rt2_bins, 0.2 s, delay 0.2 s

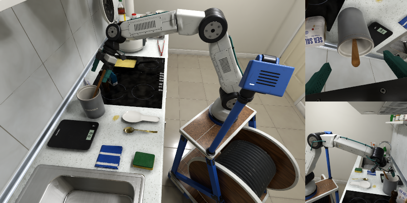R 727 525 243, -1 61 -79, -100 -1 0, 110. Camera 39 746 744, 52 -45 -72, -64 -77 2

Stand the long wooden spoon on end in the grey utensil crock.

0 128 101 149 128 128 128 0
